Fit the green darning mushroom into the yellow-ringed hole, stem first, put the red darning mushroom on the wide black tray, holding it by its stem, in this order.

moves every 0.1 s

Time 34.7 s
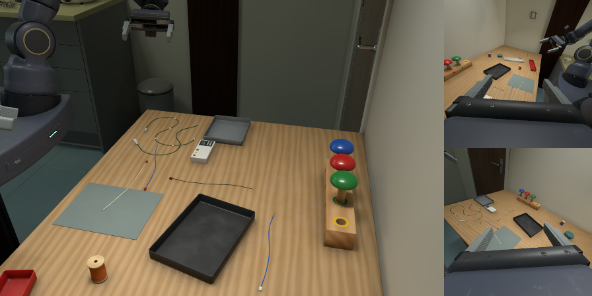C531 R409580406588536530541473413110e318497415 L450575517503522402400492495110e393508562

R499500500 L499499500
B504500506
B513498520
R501500499 B525497537
B535497551
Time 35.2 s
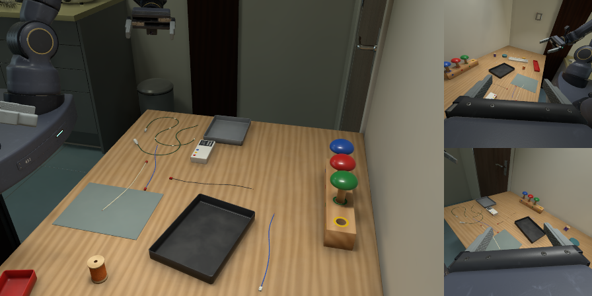C531 R421580409586536537547473416110e326497412 L453575523511522403401493488110e393508563

B540497559
B539497559
B533497549
B524498536
B511499518
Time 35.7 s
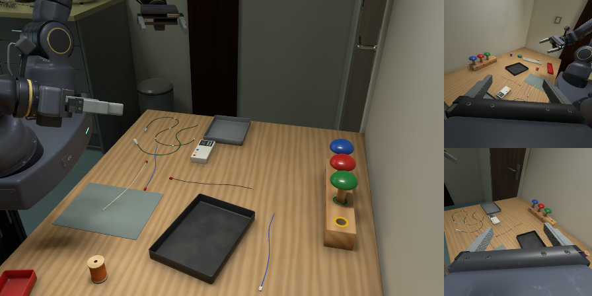C531 R449580419577537552562473426110e357497405 L461575537527522406405492470110e393508566

hold
hold
L500500499
hold
hold
